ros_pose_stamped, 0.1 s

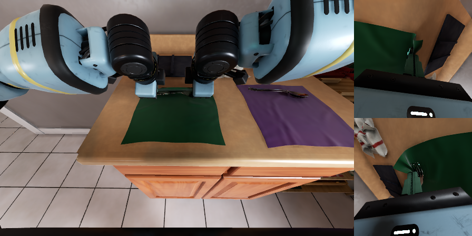R 577 -67 941, 61 -1 -79, -79 2 -61, 2. L 580 78 937, 61 0 -79, 79 -4 61, 2. Base. Head 0 49. Camera 231 0 1176, 66 0 -75, 0 -100 0
right_pose: {position: {x: 0.5768, y: -0.0671, z: 0.9407}, orientation: {x: -0.661, y: 0.678, z: -0.228, w: 0.225}}
right_gripper: {position: 0.0020}
left_pose: {position: {x: 0.5802, y: 0.0785, z: 0.9374}, orientation: {x: 0.682, y: 0.656, z: 0.234, w: 0.225}}
left_gripper: {position: 0.0018}
base: {forward: 0.0000, left: 0.0000, turn_left: 0.000}
head: {pan: 0.001, tilt: 0.848}

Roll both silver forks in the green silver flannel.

right_pose: {position: {x: 0.5673, y: -0.0670, z: 0.9403}, orientation: {x: -0.656, y: 0.671, z: -0.248, w: 0.240}}
right_gripper: {position: 0.0045}
left_pose: {position: {x: 0.5716, y: 0.0785, z: 0.9369}, orientation: {x: 0.674, y: 0.649, z: 0.254, w: 0.245}}
left_gripper: {position: 0.0000}
base: {forward: 0.0001, left: 0.0000, turn_left: 0.000}
head: {pan: 0.003, tilt: 0.848}
